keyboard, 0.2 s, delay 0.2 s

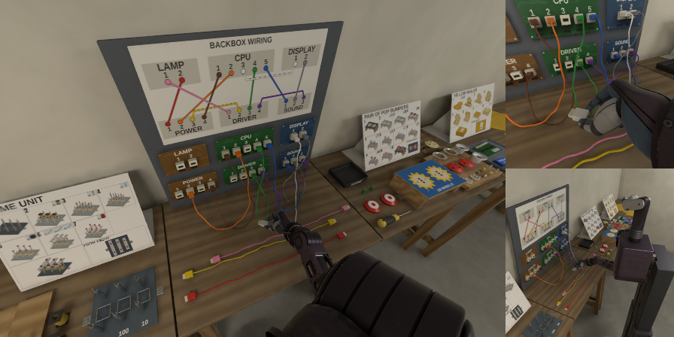R 53 664 413, -69 70 21, 28 -1 96, 7, tips 13 25 104, 13 52 105, 5 37 53, -9 36 47, -18 35 43. Base. Head -40 43. Camera 1628, 0 68 73, 100 0 0

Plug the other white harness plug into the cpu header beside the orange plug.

> a4 r35 w21 e8 x7
